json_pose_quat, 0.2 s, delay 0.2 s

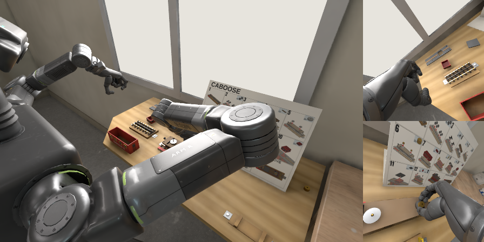R 463 -130 77, 0 0 -100, 80 -60 0, 18, tips 15 29 124, 24 62 125, 6 64 126, -10 43 56, -22 42 51. L 450 327 198, 0 0 -100, -100 0 0, 23, tips 17 -20 106, 17 -74 107, 6 -44 74, -10 -40 66, -21 -39 59. Base. Camera 26 -451 586, 62 55 -56, 65 -76 -3
{"right": {"position": [0.463, -0.130, 0.077], "rotation": [0.001, 0.895, 0.446, -0.003], "gripper": 0.018, "thumb": [0.015, 0.029, 0.124], "index": [0.024, 0.062, 0.125], "middle": [0.006, 0.064, 0.126], "ring": [-0.010, 0.043, 0.056], "little": [-0.022, 0.042, 0.051]}, "left": {"position": [0.450, 0.327, 0.198], "rotation": [0.001, 0.707, -0.707, 0.002], "gripper": 0.023, "thumb": [0.017, -0.020, 0.106], "index": [0.017, -0.074, 0.107], "middle": [0.006, -0.044, 0.074], "ring": [-0.010, -0.040, 0.066], "little": [-0.021, -0.039, 0.059]}, "base": [0.000, 0.000, 0.000]}

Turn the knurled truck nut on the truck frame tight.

{"right": {"position": [0.462, -0.130, 0.076], "rotation": [0.000, 0.606, 0.796, -0.002], "gripper": 0.020, "index": [0.024, 0.064, 0.125], "ring": [-0.010, 0.040, 0.062], "little": [-0.021, 0.039, 0.057]}, "left": {"position": [0.449, 0.326, 0.198], "rotation": [0.001, 0.707, -0.707, 0.001], "gripper": 0.024, "thumb": [0.016, -0.020, 0.107]}}
